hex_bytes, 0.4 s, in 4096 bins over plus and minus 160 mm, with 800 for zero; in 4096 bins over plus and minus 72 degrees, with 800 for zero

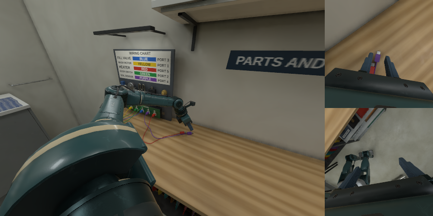R 405 199 -276, 0 100 0, 54 0 -84, 110. L 176 438 550, 49 87 9, 18 0 -98, 34. Base. Head 57 29. Camera 502, 0 48 88, 100 0 0

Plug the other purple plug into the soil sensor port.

8008008008008008000007DE81385A8027FB80BB1B800800800800800
